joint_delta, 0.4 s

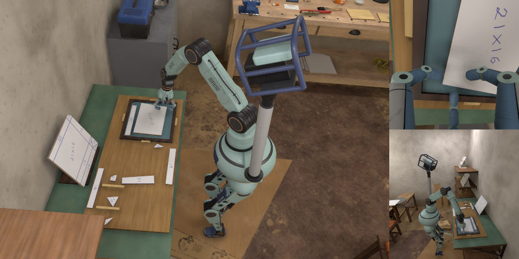R joints 41 42 101 24 32 -43, 405 -313 42, 12 10 -99, 94 -32 9, 47, tips 0 -31 133, 28 16 133, -28 16 133. Torso joints 305. Base. Camera 246 1050 1443, -2 -65 -76, -100 -4 6

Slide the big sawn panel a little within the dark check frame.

R496514495504493513501t500500499i501501500m499501500 B500500500
